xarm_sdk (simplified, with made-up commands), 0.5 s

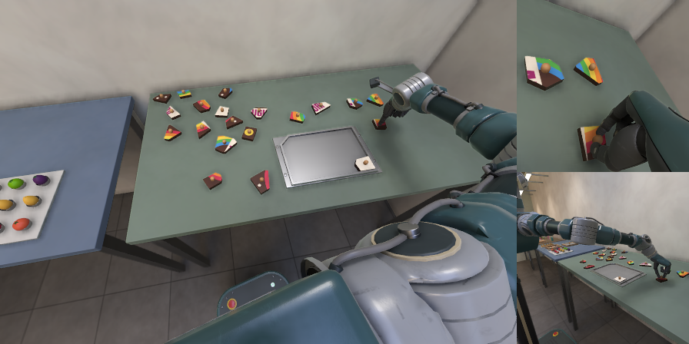R 464 -687 28, 0 0 -100, 50 -87 0, 3, tips 15 33 124, 16 57 126, 6 44 68, -10 40 60, -21 40 54. Base. Head -22 58. Camera 116 -32 572, 49 -19 -85, -38 -93 0
arm.set_servo_cartesian([464.3, -686.9, 27.8, 180.0, -0.2, 29.8])
arm.set_gripper_position(26)
arm.move_thumb(15.2, 32.6, 124.3)
arm.move_index(15.8, 57.1, 125.9)
arm.move_middle(6.5, 44.1, 67.7)
arm.move_ring(-9.9, 40.3, 59.8)
arm.move_little(-21.3, 39.5, 54.1)
base.move(0.0, 0.0, 0.0)
head.move(-22.0, 58.2)

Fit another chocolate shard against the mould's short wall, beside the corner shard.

arm.set_servo_cartesian([463.1, -682.8, 51.4, 180.1, -0.1, 35.5])
arm.set_gripper_position(0)
arm.move_thumb(16.2, 40.4, 122.2)
arm.move_index(17.0, 50.1, 123.2)
arm.move_middle(6.5, 44.1, 65.1)
arm.move_ring(-9.9, 41.7, 58.0)
arm.move_little(-21.2, 40.4, 52.5)
